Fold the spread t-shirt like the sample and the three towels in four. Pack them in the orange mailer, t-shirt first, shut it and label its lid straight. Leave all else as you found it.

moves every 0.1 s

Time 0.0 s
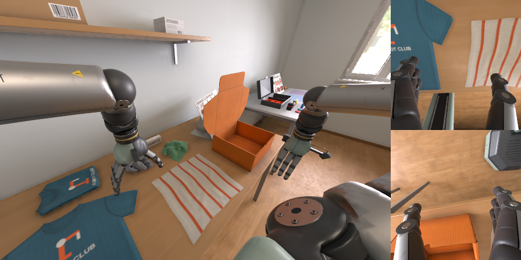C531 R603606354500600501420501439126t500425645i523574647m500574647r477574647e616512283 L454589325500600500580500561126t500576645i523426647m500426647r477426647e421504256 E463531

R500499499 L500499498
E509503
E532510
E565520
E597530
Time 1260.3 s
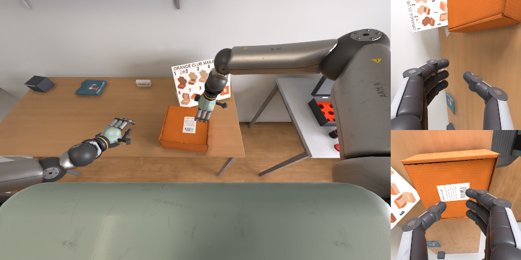C560 R509638354476597505490502401036t500473645i523526647m500526647r477526647e588542320 L419636332521556580486583446026t500523645i523479646m500479647r477479646e355546243 E500560

R520488501499500506500t500496500i500504500m500504500r500504500
R522488501499500505500t500499500i500501500m500500499r500500499
R524489501498499505500t500496500i500504500m500504500r500503500
R525489501498499506500t500499500i500501500m500501500r500501500
R525489502499500507500t500496500i500504500m500504500r500504500e524497485
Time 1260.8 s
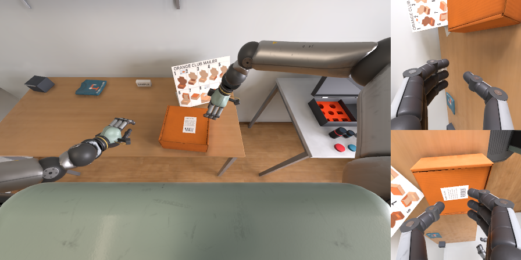C560 R521632355466594502491499400043t500469645i523530647m500530647r477529647e603542313 L419637332521556580486583446026t500523645i523479646m500479647r477479646e355546243 E500560

R526490502499500506500t500499500i500501500m500501500r500501500
R526491501499500505500t500495500i500504500m500504500r500504500
R523492501499500505500t500499500i500501500m500501500r500501500
R518494500499500504500t500495500i500504500m500504500r500504500
R513496500499500503500t500493500i500506500m500506500r500507500
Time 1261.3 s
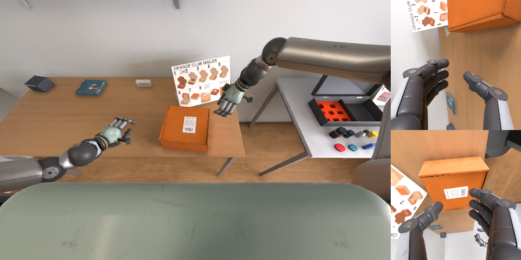C560 R533627356457590500491496400048t500466645i523533647m500532647r477532647e614541305 L419636332521556580486583446026t500523645i523479646m500479647r477479646e355545243 E500560

R507498500t500490500i500509500m500510500r500510500
R503499499t500488500i500511500m500511500r500511500
Rt500489500i500510500m500511500r500510500
hold
hold
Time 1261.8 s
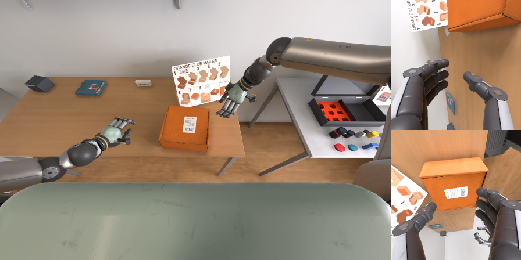C560 R534627356456590500491495401076t500453645i523546647m500546647r477546647e616541304 L419636332521556580486583446026t500523645i523479646m500479647r477479646e355545243 E500560

hold
hold
hold
hold
hold
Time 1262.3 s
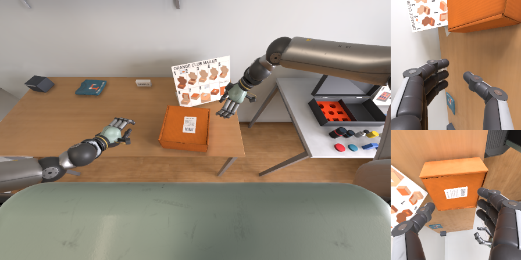C560 R534627356456590500491495401079t500451645i523547647m500548647r477547647e616541304 L419636332521556580486583446026t500523645i523479646m500479647r477479646e355545243 E500560

hold
hold
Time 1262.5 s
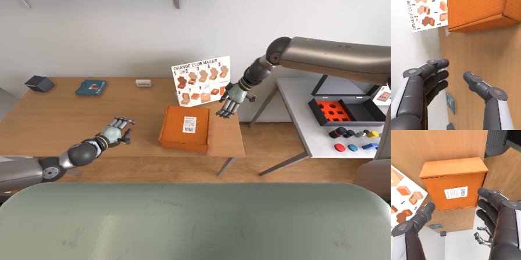C560 R534627356456590500491495401079t500451645i523547647m500548647r477547647e616541304 L419636332521556580486583446026t500523645i523479646m500479647r477479646e355545243 E500560

hold
hold
hold
hold
hold
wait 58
done
